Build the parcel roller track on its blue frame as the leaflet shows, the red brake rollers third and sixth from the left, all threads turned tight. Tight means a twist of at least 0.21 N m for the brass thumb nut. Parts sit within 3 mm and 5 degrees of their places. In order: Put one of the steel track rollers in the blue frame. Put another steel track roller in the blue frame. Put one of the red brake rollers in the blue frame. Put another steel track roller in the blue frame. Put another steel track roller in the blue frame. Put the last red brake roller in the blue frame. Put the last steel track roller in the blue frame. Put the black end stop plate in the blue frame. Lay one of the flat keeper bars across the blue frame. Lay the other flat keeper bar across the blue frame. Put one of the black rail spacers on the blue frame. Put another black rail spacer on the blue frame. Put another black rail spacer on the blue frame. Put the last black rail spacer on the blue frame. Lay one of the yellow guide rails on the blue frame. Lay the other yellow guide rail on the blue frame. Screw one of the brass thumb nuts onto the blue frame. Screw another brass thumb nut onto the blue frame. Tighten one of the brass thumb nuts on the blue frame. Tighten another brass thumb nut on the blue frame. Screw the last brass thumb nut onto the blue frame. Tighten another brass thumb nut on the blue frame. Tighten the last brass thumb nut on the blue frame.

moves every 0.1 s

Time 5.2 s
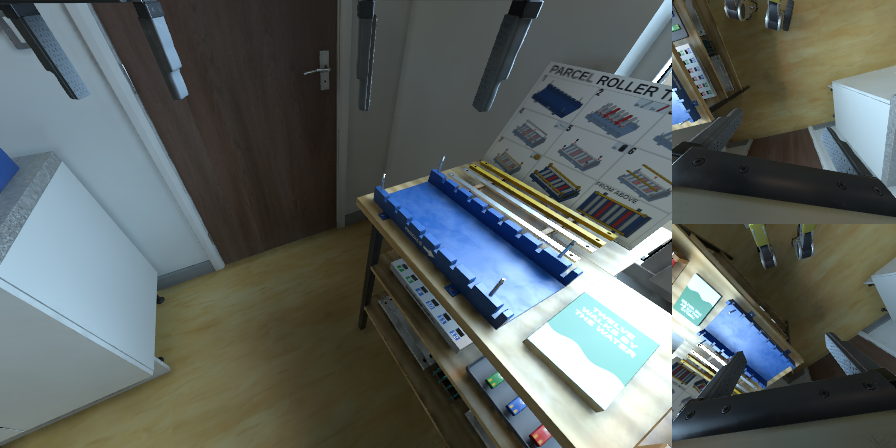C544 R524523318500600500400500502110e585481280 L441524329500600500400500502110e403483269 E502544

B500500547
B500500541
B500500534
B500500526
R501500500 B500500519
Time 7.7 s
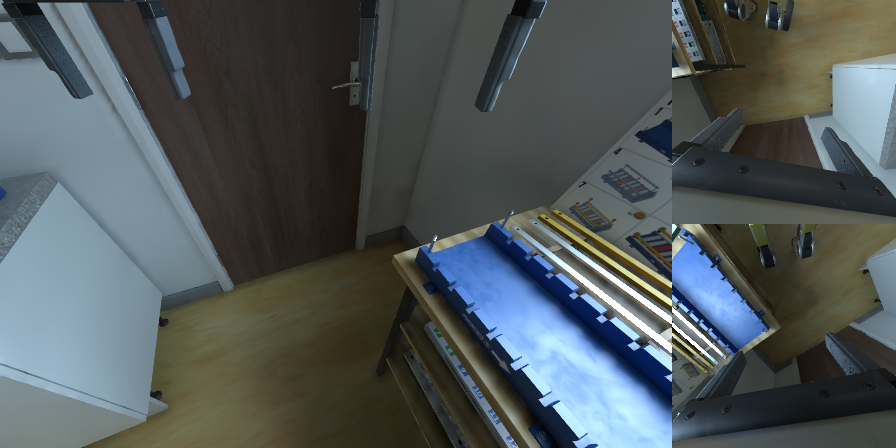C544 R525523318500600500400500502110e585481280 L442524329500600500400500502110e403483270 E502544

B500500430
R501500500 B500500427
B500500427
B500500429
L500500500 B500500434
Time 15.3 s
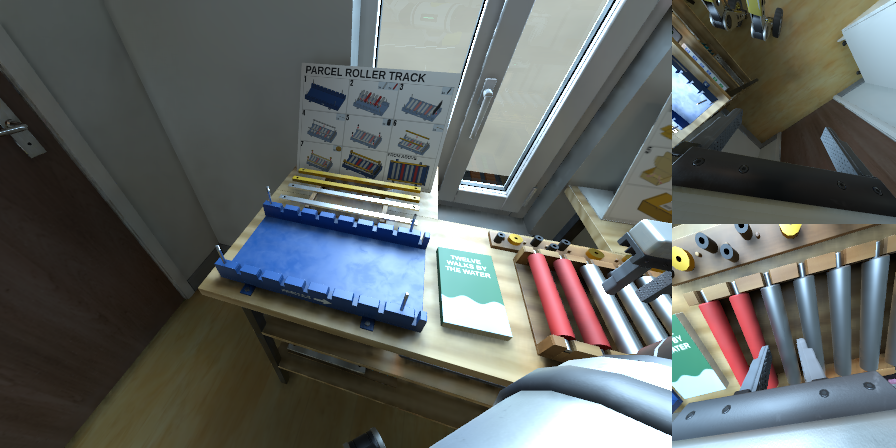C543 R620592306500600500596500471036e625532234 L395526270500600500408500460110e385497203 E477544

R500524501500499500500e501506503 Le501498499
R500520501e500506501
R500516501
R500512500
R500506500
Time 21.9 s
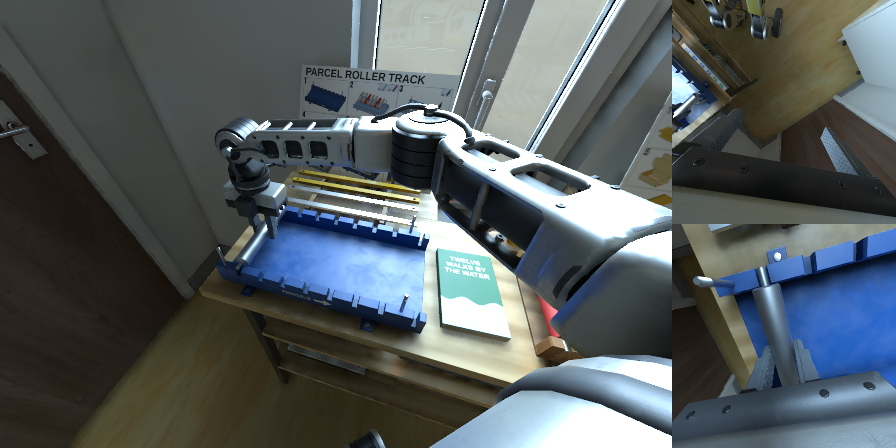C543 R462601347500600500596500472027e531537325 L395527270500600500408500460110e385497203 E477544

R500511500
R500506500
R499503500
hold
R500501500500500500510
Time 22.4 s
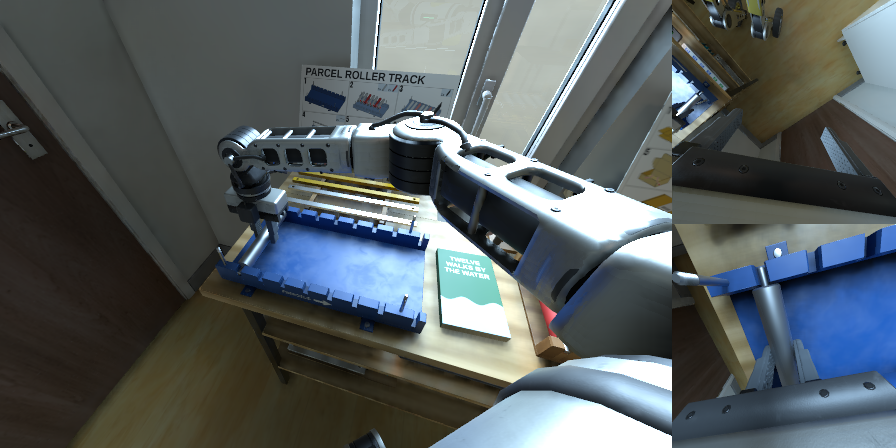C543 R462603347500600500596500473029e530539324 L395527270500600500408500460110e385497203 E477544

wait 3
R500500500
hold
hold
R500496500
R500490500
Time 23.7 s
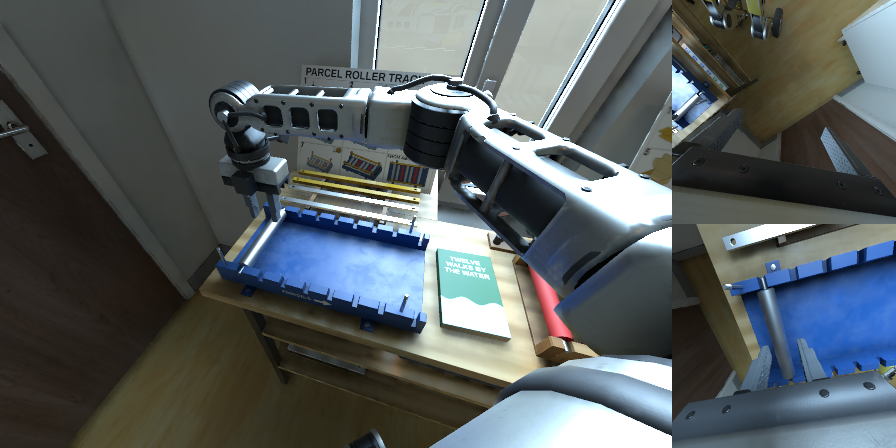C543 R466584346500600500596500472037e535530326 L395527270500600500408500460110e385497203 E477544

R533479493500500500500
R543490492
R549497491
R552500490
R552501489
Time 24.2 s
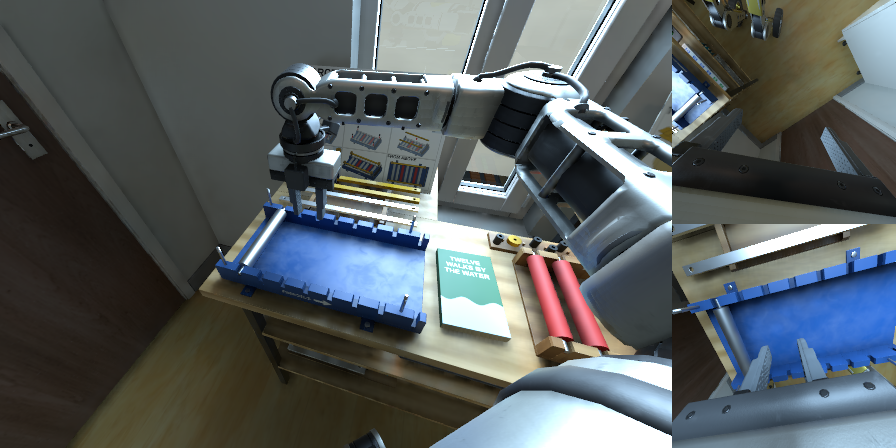C543 R491580341500600500596501472037e560528328 L395527270500600500408500460110e385497203 E477544

R552501489
R552501490
R552501490
R552501489e549500478
R552501489e547498474
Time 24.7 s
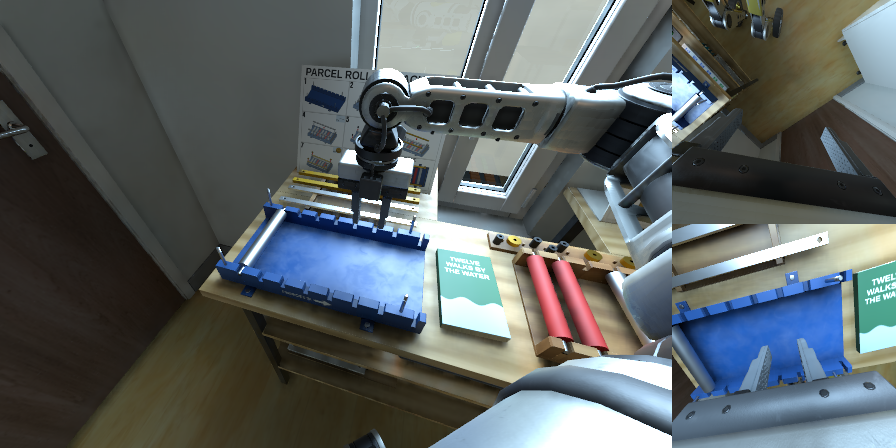C543 R520581336499600500596501472037e588529320 L395527270500600500408500460110e385497203 E477544

R552501490
R551500490
R551500490
R552500490
R552500490
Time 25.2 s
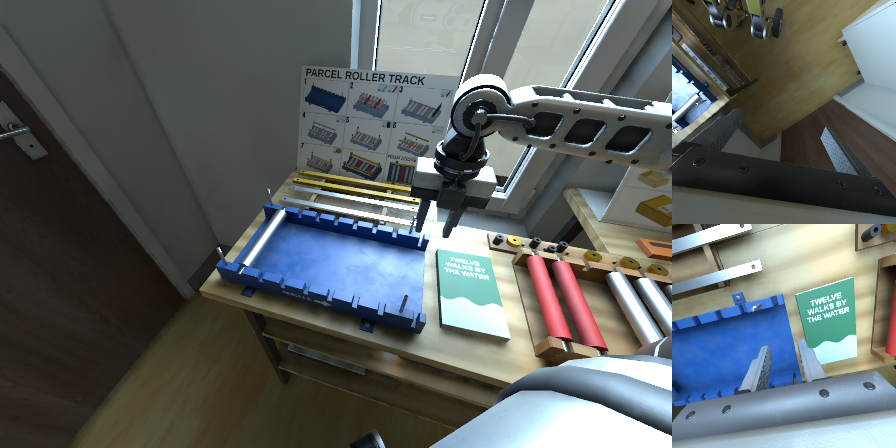C543 R549581331500600500596500472037e611529300 L395528270500600500408500460110e384497203 E477544

R551501489
R551501489
R551500488500501500500
R550500486e517503451
R549500484e511504451
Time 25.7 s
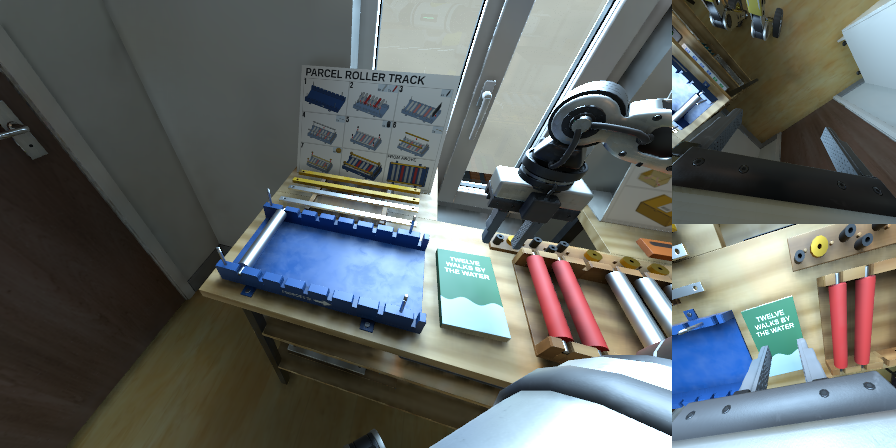C543 R577581324499600500596501472037e625530273 L395527270500600500408500460110e384497203 E477544

R549500482e507505451
R549500480e505503451
R548500480e501503455
R548500480e498502460
R548500480e496502463
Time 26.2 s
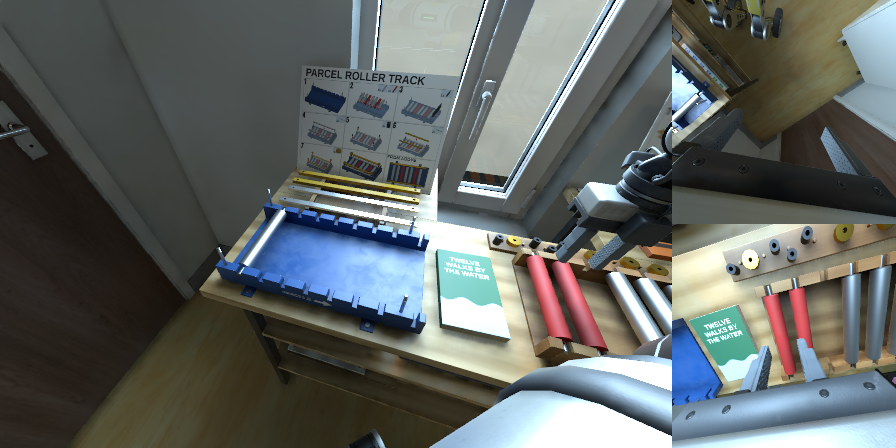C543 R604581314499600500596501472037e627532247 L395528270500600500408500460110e384497203 E477544

R549500480e495501465
R548500480e494502470
R544502482e494503478
R539505485
R528509489
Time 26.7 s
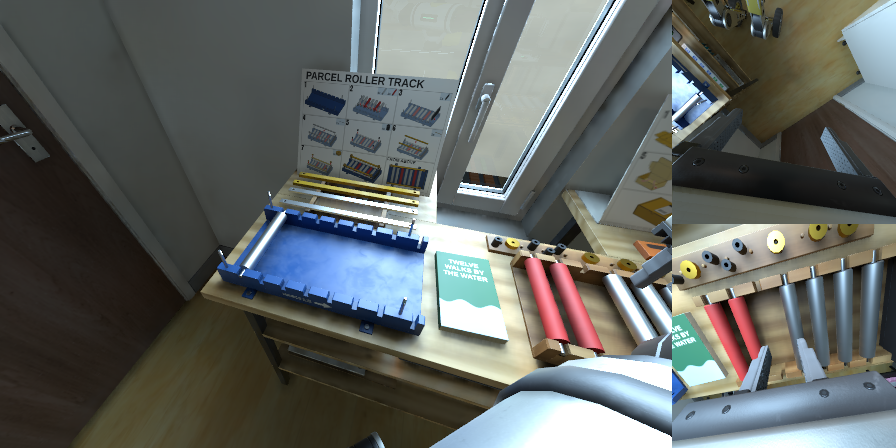C543 R628584304499600500596501471037e624535233 L395529270500600500408500460110e384498203 E477544

R517511493
R508509497
R503505499
R501502500
R500501501
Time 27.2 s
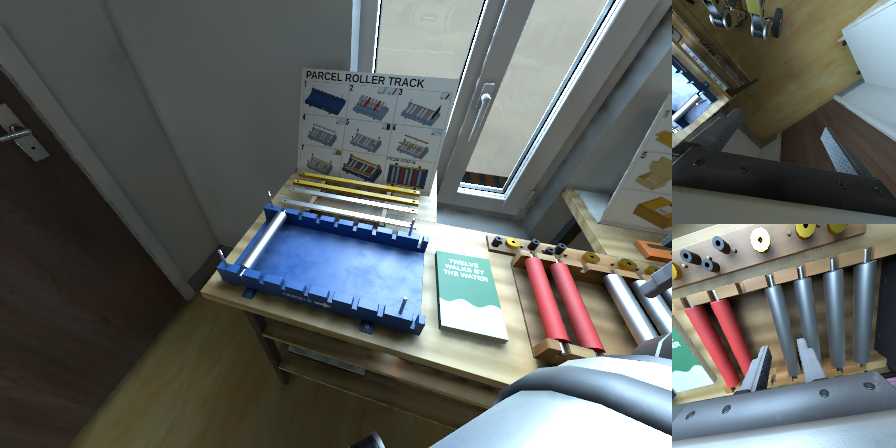C543 R631588303500600500596500472037e624535231 L395529270500600500408500460110e384498203 E477544

hold
R500500500
R500500500
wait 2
R500504500
R500509500
R500516500
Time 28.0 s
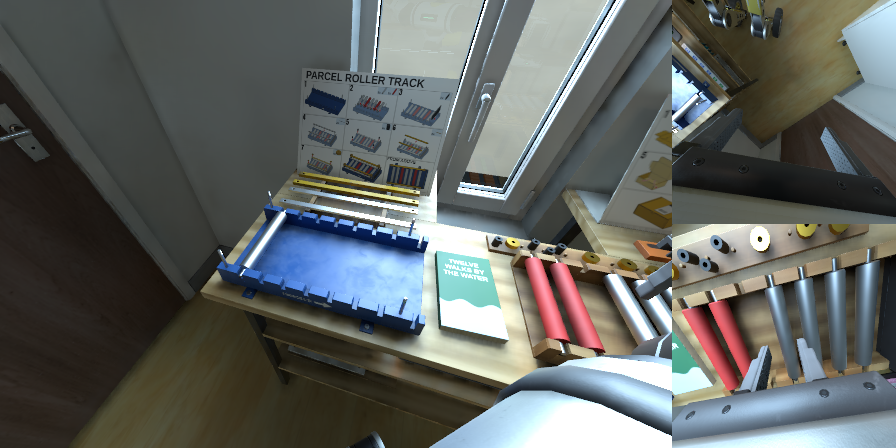C543 R631590303500600500596500472037e624535231 L395529270500600500408500460110e384498203 E477544

R500522499
R500525499
R500525500e500506502
R500521500e500507502
R500516500e500505502
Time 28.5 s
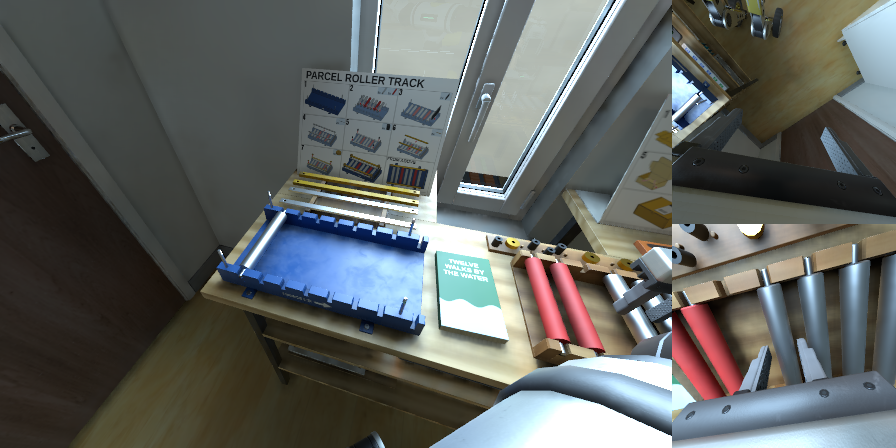C543 R631602303500600500596500471037e624538232 L395529270500600500408500460110e384498203 E477544

R500510500e500503502
R500506500e500501501
R500503500e500502501
R500501500
hold
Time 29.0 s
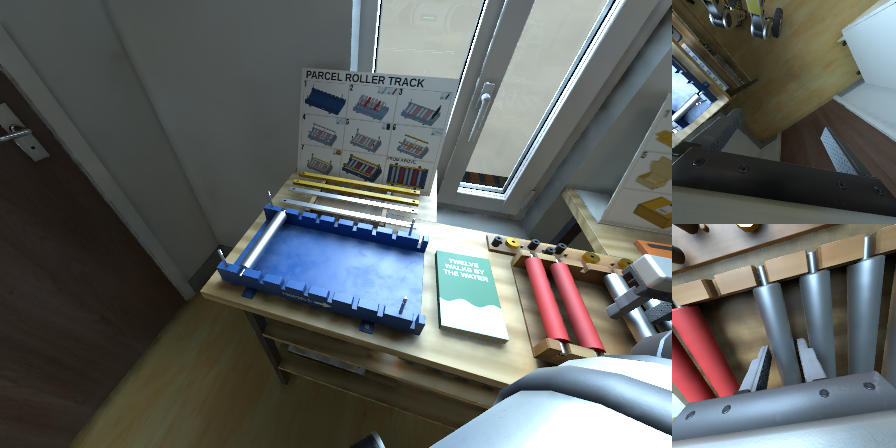C543 R631605303500600500596500472037e624539232 L395529270500600500408500460110e384498203 E477544

hold
R500500500500500500463
hold
hold
hold
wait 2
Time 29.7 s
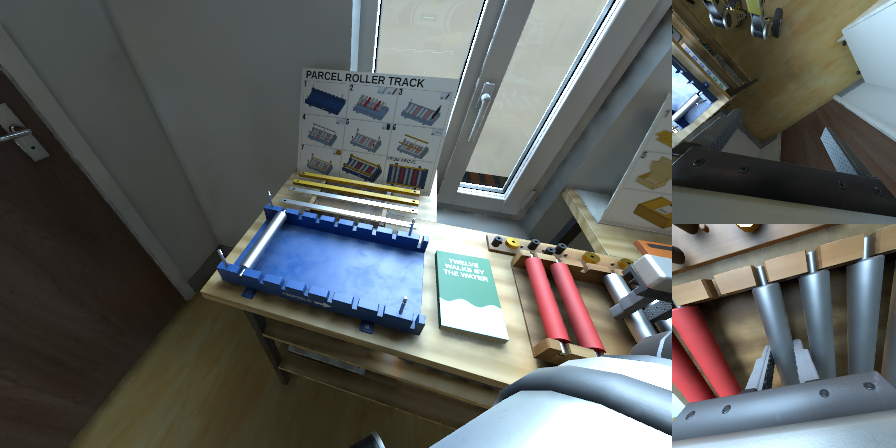C543 R631605303500600500596500472027e624539232 L395529270500600500408500460110e384498203 E477544

R500495500
R499489500
R498477500
R497466501e500494498
R492460503e501493502
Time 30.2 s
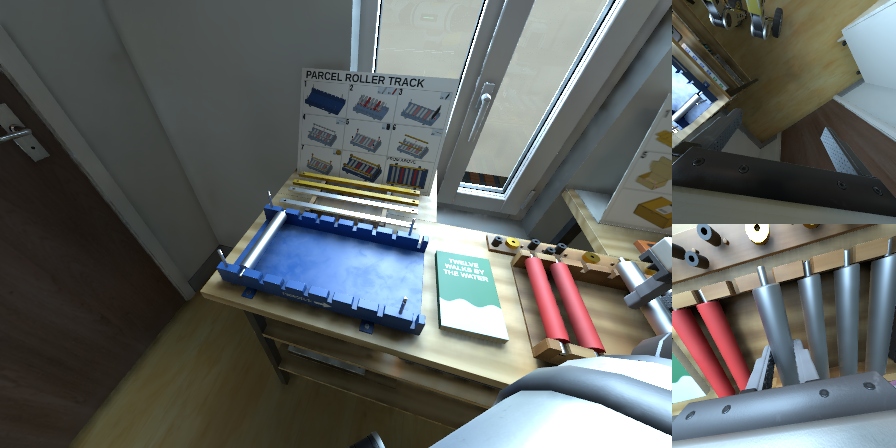C543 R630594303500600500596500471027e624537231 L395529270500600500408500460110e384498203 E477544

R486460505e502492505
R475470510e504494511
R464483515e505497517
R456493518e506499522
R452498520e506499529
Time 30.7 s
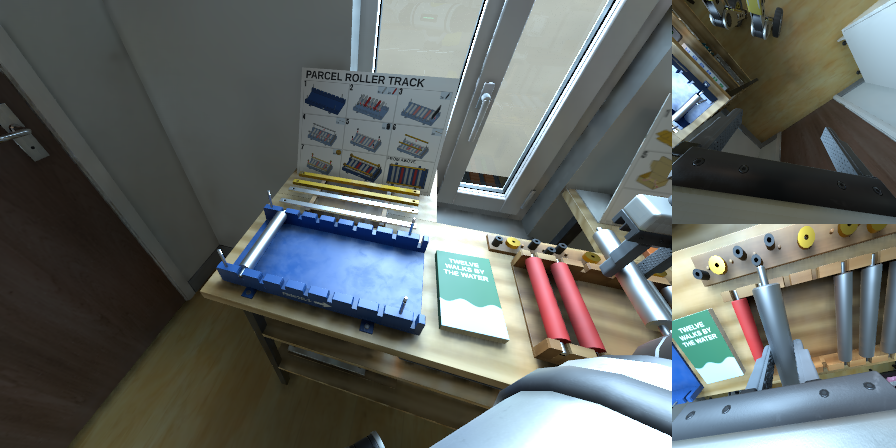C543 R612582310500600500596500471027e626533238 L395529270500600500408500460110e384498203 E477544

R450500521e506499534
R450499522e504498540
R450500521e502498544
R450500520
R450500520
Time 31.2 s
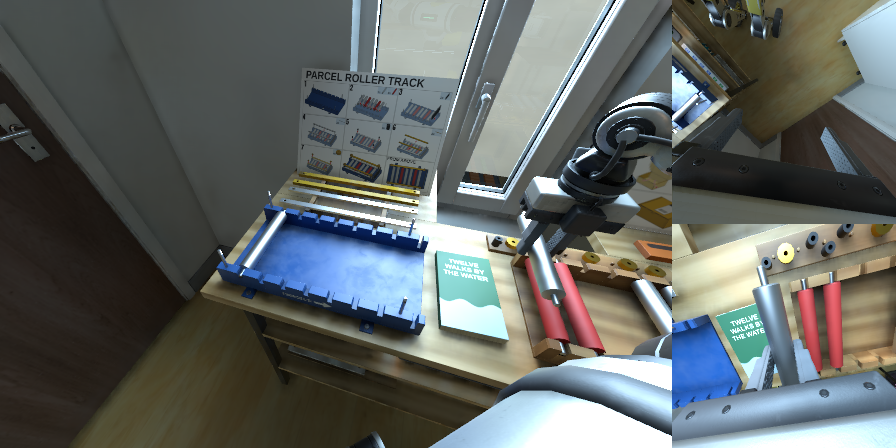C543 R584583321500600500596500472027e627533261 L395529270500600500408500460110e384498203 E477544

R449499520
R449499517
R448499514
R447500512
R447500510
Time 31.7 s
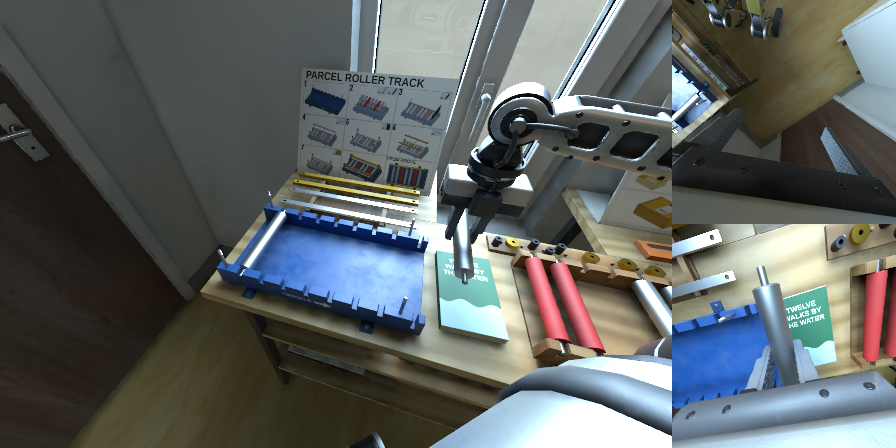C543 R555583329500600500596500472027e618530289 L395529270500600500408500460110e384498203 E477544

R447499510
R447499510e464494544
R447500510500499500500e460493542
R448499510e459494537
R447499509
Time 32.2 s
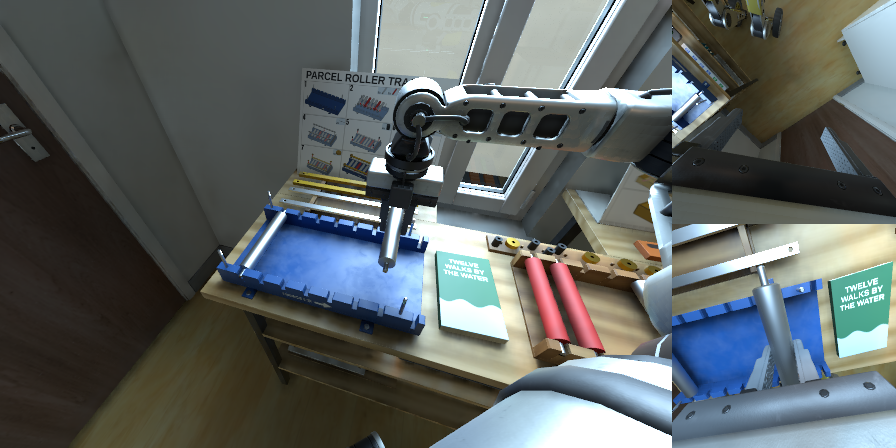C543 R526583334500600499596499472027e598528313 L395529270500600500408500460110e384498203 E477544

R447499510
R447500510
R447500510
R447499510
R448499510
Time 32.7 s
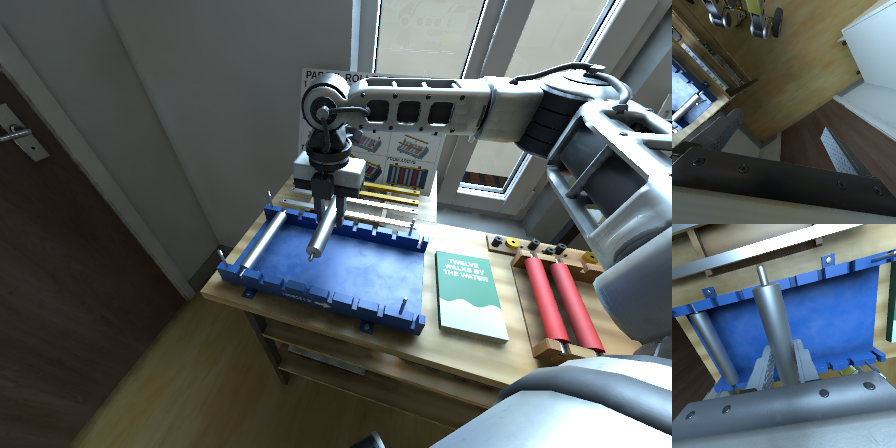C543 R496582339500600499596499472027e570527326 L395529270500600500408500460110e384498203 E477544

R449500510
R452502510
R461506508
R472510506
R484514505
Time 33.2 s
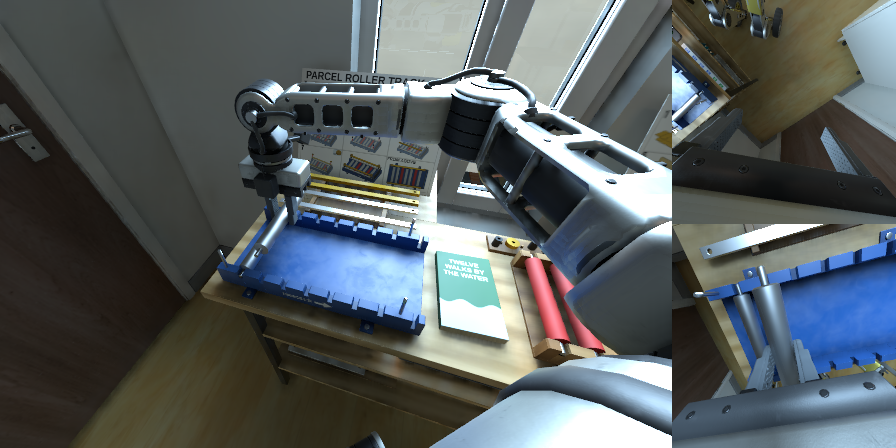C543 R475586343500600500596500472027e546529328 L395529270500600500408500460110e384498203 E477544

R493516503
R498512501
R499506501
hold
R500500500
R500500500
hold
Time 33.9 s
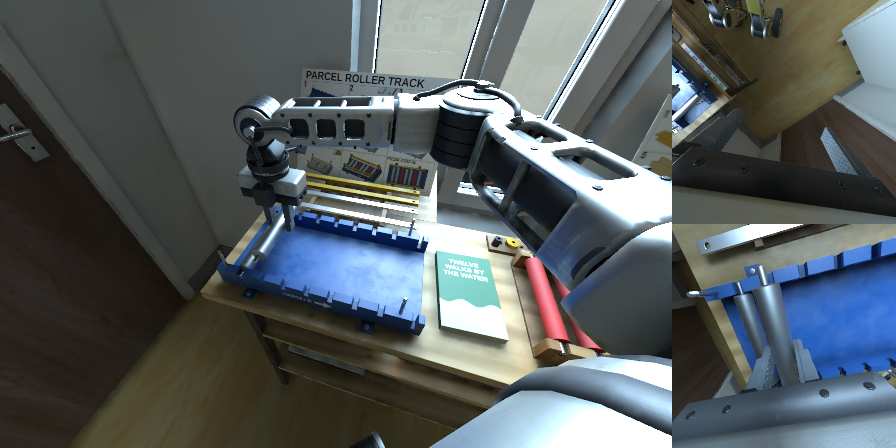C543 R473591344500600500596500472027e544532328 L395529270500600500408500460110e384498203 E477544

hold
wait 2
R500504500
R500509500
R500516500
R501521499
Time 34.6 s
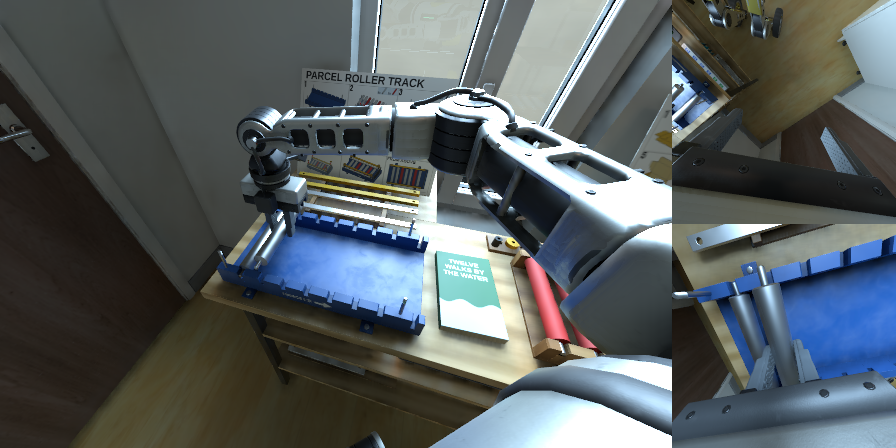C543 R473596344500600500596500472027e543534328 L395529270500600500408500460110e384498203 E477544

R501522499
R500520500
R499516500
R500511500
R500506500
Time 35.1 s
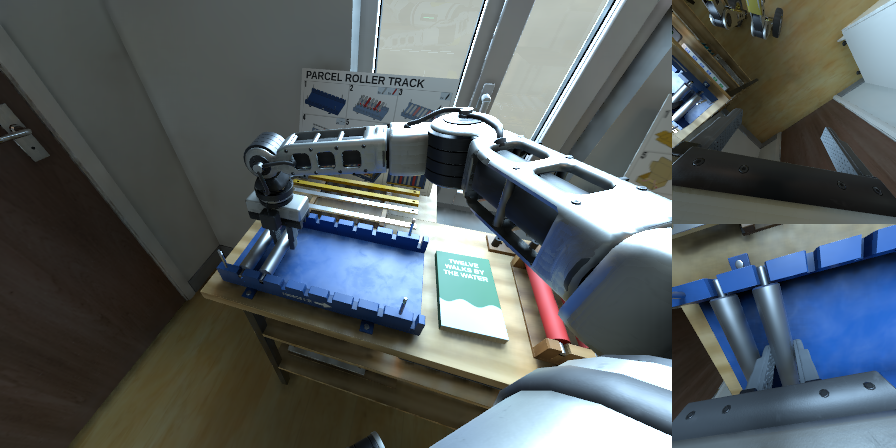C543 R473605344500600500596500472027e543538327 L395529270500600500408500460110e384498203 E477544

R500503500
hold
R500501500500500500510
hold
hold
hold
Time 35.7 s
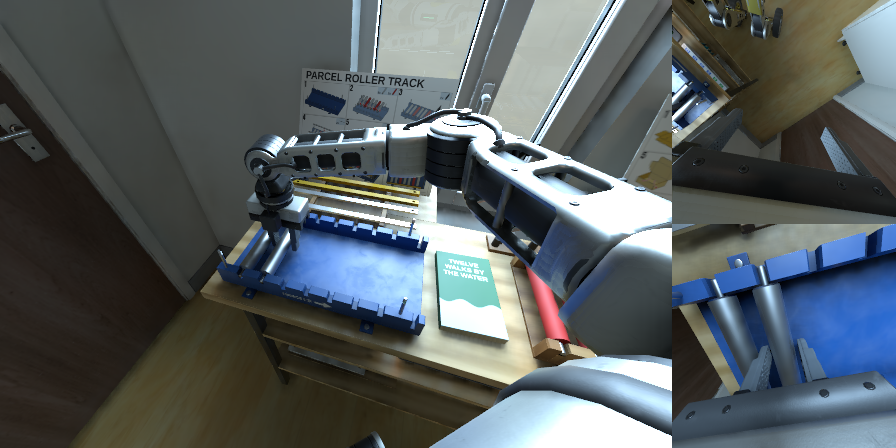C543 R473606344500600500596500472037e543539327 L395529270500600500408500460110e384498203 E477544

R500496500
R500489500
R501479500e502485502
R503470499e505481502
R507462499
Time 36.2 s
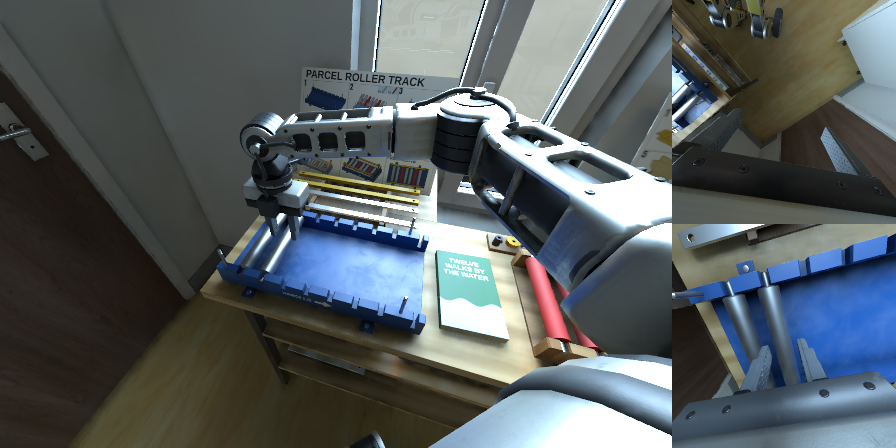C543 R474595343500600500596500472037e544534328 L396529270500600500408500460110e384498203 E477544

R511460498
R522469495
R534479494
R544489492
R549497491
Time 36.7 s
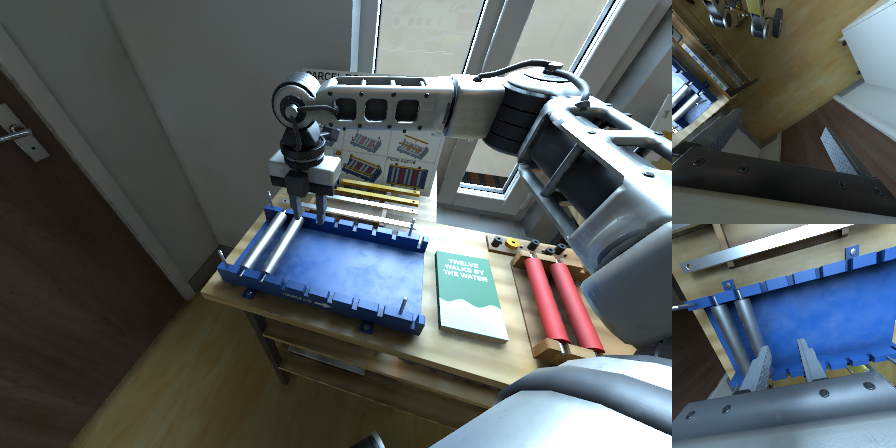C543 R491582340500600500596500472037e560527328 L395529270500600500408500460110e384498203 E477544

R551500490
R552501490
R552501491
R552501491
R552501490
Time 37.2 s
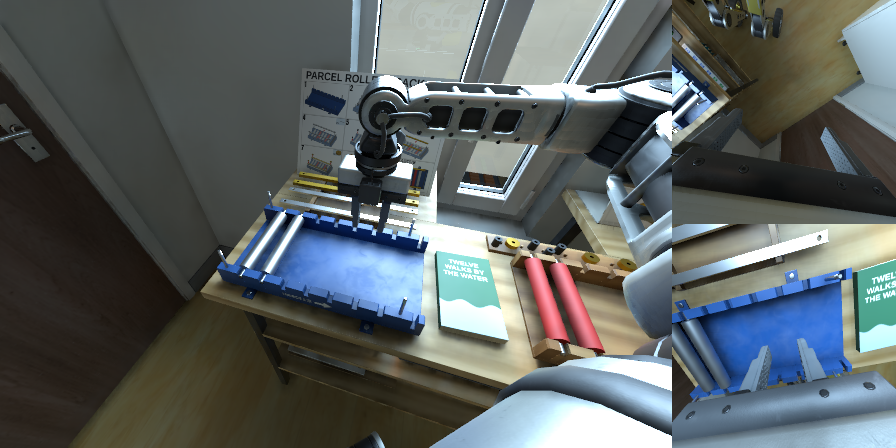C543 R520583335499600500596501472037e588528320 L395529270500600500408500460110e384498203 E477544

R552500490
R552500490
R552500490
R552500491500501500500
R552500491
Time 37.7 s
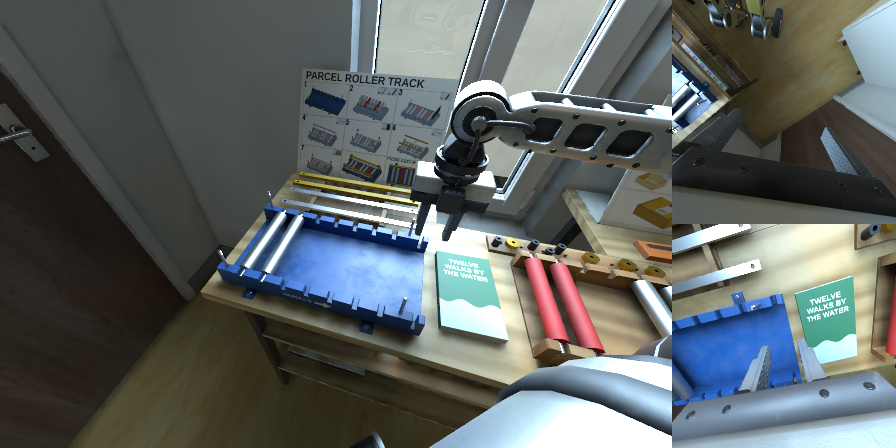C543 R549583330499600500596501472037e612529300 L395529270500600500408500460110e384498203 E477544

R552501490
R551501489
R550500487e520504452
R549500484e516507451 Le500501500
R548500480e513507447
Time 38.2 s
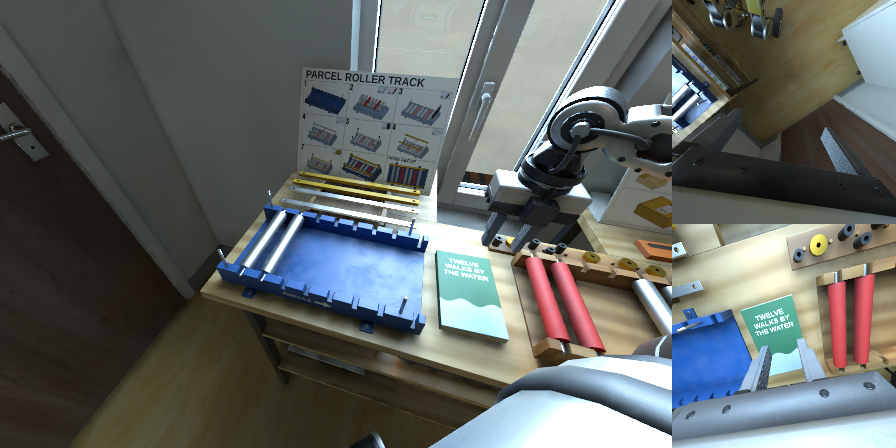C543 R577582323499600500596501472037e625531273 L396529270500600500408500460110e384498203 E477544

R546500477e508505448
R543502477e504504451
R537504480e500504460
R527508486
R517512492
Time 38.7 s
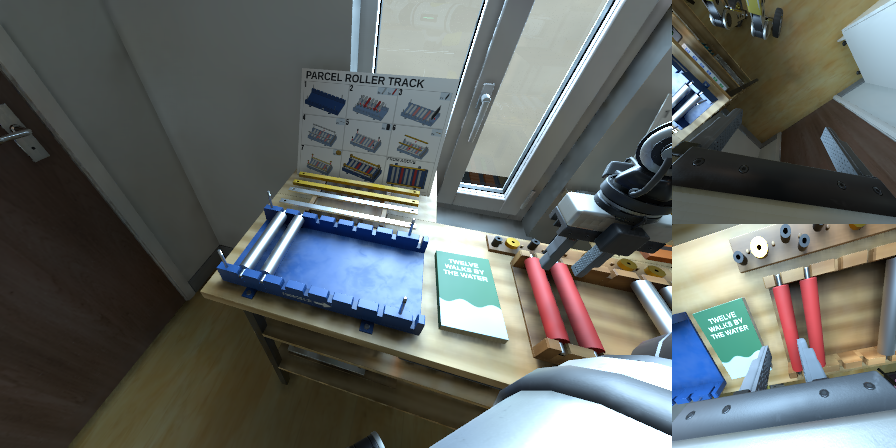C543 R596585313499600500596501472037e627534249 L395529270500600500408500460110e384498203 E477544

R509510497
R503505500
R501502500
R500501500
hold
R500500500
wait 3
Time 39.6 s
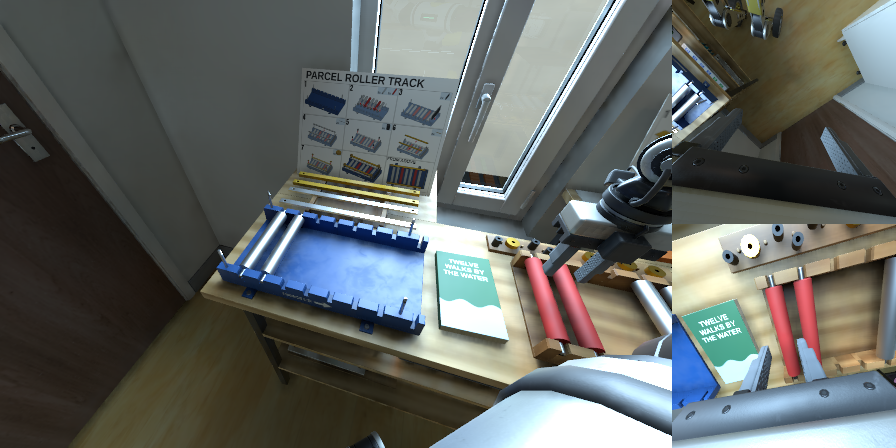C543 R598588313500600500596500472037e627534247 L395529270500600500408500460110e384498203 E477544

R500504500
R500510500
R500517500
R500522499
R500525499e500502501
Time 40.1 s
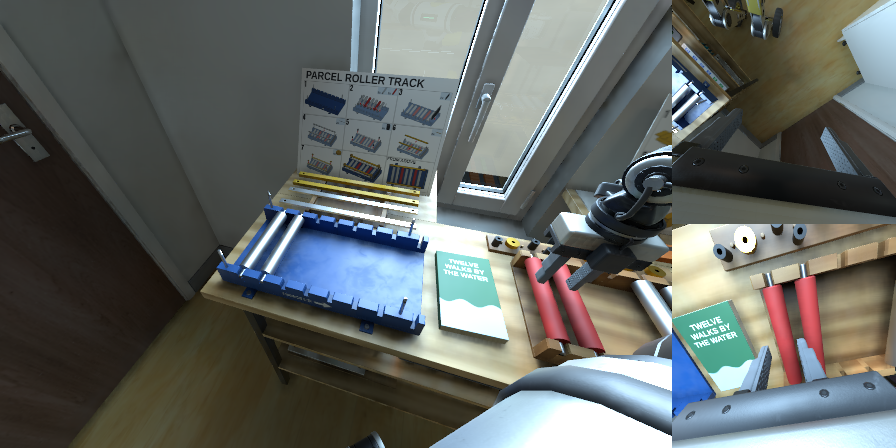C543 R598594313500600500596500472037e627533247 L395529270500600500408500460110e384498203 E477544

R500525500e500503503
R500521501e500503504
R500517500e500500504
R500511500e500498504
R500506500e500499502
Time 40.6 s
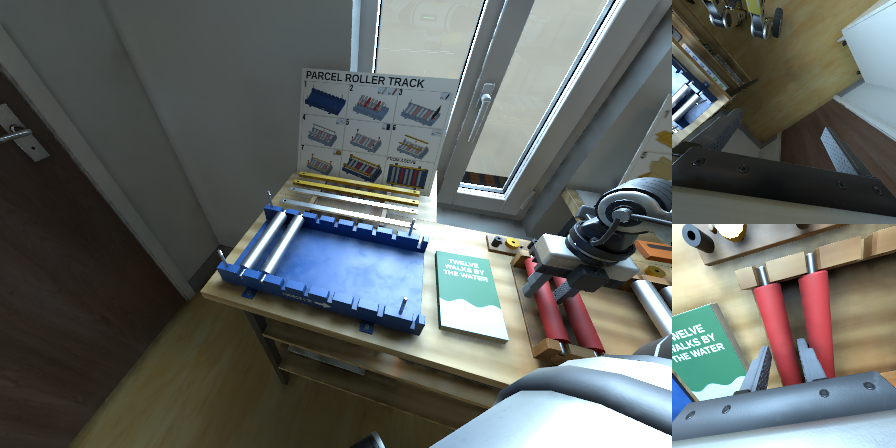C543 R598605313500600500596500472037e627533249 L395529270500600500408500460110e384498203 E477544

Re500501500
R500501500
hold
R500500500500500500463
hold
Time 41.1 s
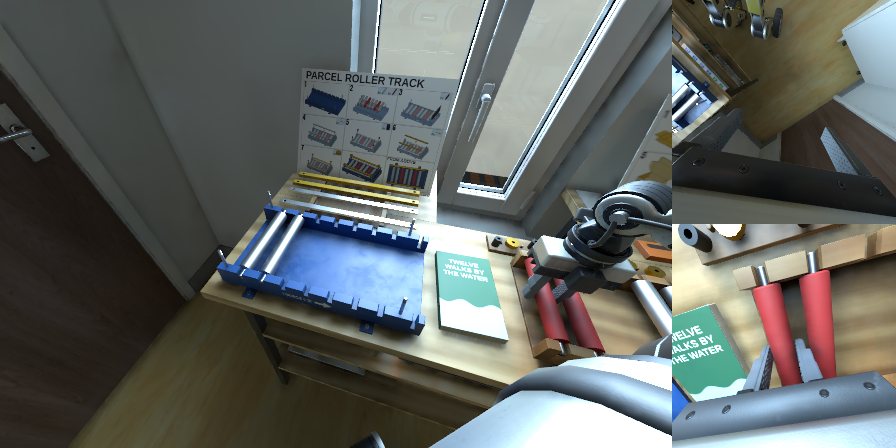C543 R598606313500600500596500472027e627534249 L395529270500600500408500460110e384498203 E477544

hold
hold
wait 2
R500495500
R500489500
R499479500
